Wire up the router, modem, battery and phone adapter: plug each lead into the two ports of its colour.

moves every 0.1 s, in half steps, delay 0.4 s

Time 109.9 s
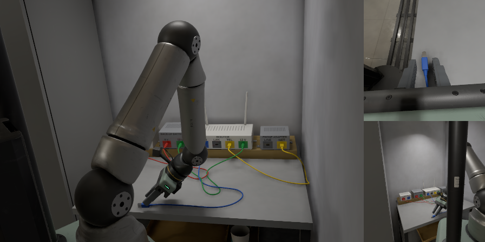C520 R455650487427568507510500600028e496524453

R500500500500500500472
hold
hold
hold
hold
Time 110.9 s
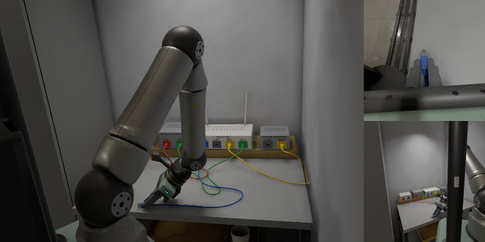C520 R455653487427568507510500600011e498527455

R484464566477532534500e511520515
R482470582471542542500e525540525
R482476592468546546500e531548526
R481478594470548546500e529548524
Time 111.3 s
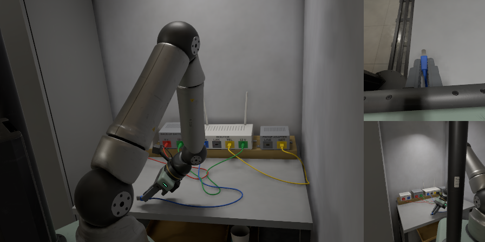C520 R454647490424565509516505599011e495524454

R483480597468550546500
R485480597468550546500
R487482596468548546500
R489486596468548546500
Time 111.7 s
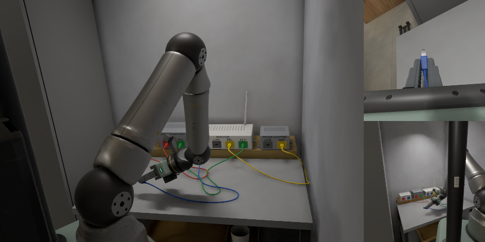C520 R450640509412542523539535585011e499531459

R489488598468550546500
R491490597466550545500
R491494595466548545500
R492498591469546544500
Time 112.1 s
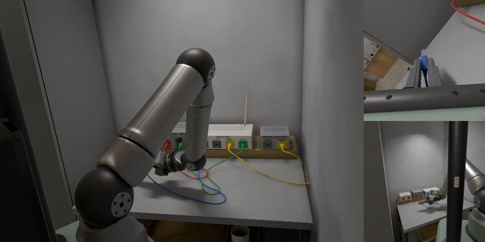C520 R446636530414520548547569555011e504541464

R496504583474540541500
R499512574479532536500
R500518566486524532500
R501522556491516527500
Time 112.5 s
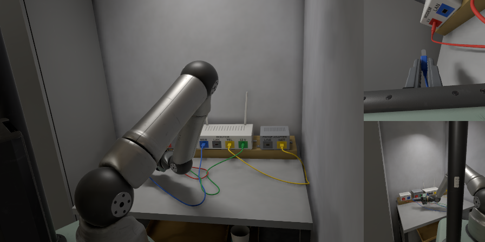C520 R444634552432508573531593519011e506550468

R503522538495508519500
R503516521499504512500
R502508509
hold
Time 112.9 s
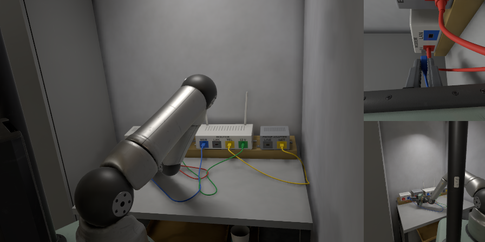C520 R444637568448503585507600501011e505560473

hold
hold
R501500504
R502500509
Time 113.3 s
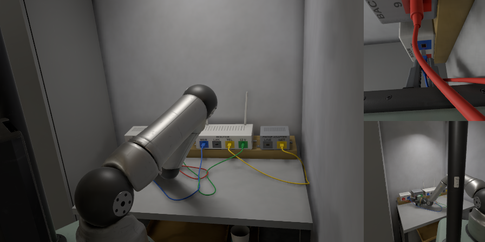C520 R444640572450500587500600500011e505568476

R502500509
R502500509
R502500511
R502500511
R502500509498502500500
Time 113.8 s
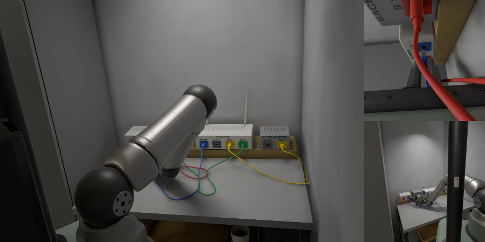C520 R445640573450500587500600500011e505568476

R502500509
R503498511
R503500513502502500500
R503500513
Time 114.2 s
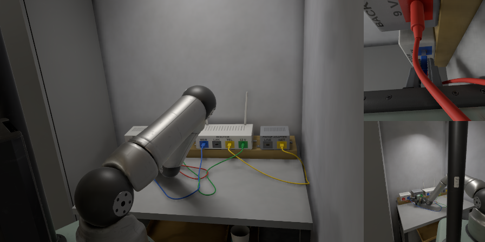C520 R445640575450500587500600500011e504569477

R504498515
R504498517
R504498517
R504498515
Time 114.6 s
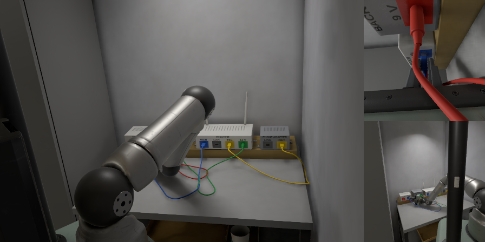C520 R445640577451500587500600500011e503569477

hold
hold
R502498507500500500500
R502498500500500500513
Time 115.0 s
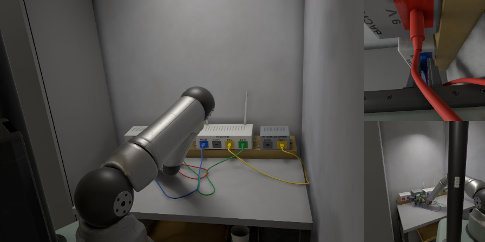C520 R446640578450500587500600500011e503570478

hold
hold
R500500500
hold
hold
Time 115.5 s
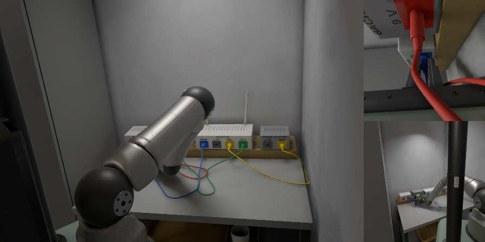C520 R446640578450500587500600500024e503569477

R502500490
R507498479499498498500
R510490467498498491500
R508480457497500487511
R502460449495500478500
R493442443493500471532
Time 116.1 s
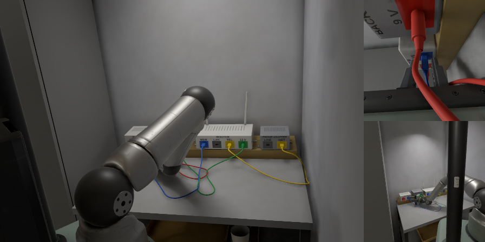C520 R446640577451500587500600500024e504569477

R484430430494500474500
R482428420496500483535
R480426411498500491500
R479430410499500498520
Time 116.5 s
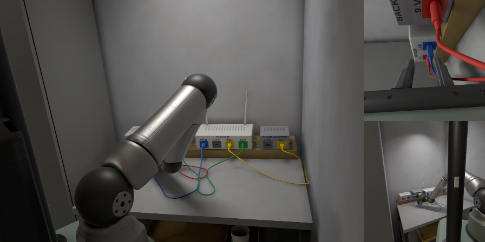C520 R448635568451508587511599497035e504557472

R481446427
R487464454
R493482478
hold
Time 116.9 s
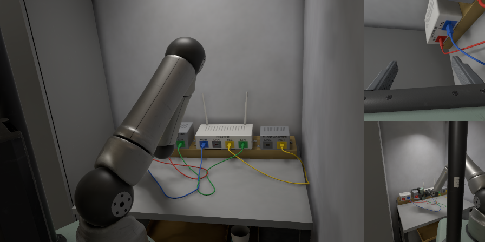C520 R444619551453518586525597494096e497531460

hold
hold
hold
hold
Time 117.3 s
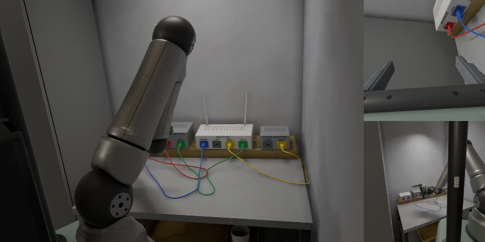C520 R441610539453518586525597493110e493520451

hold
hold
hold
hold
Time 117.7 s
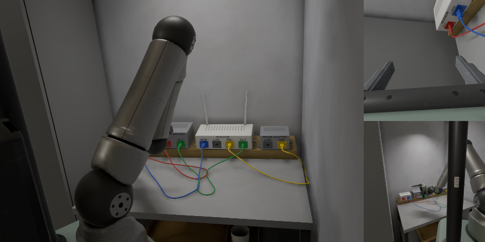C520 R441610539453518586525597493110e493521451

hold
hold
hold
hold
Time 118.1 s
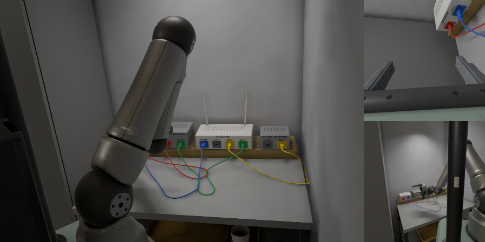C520 R441610539453518586525597494110e493521451

done
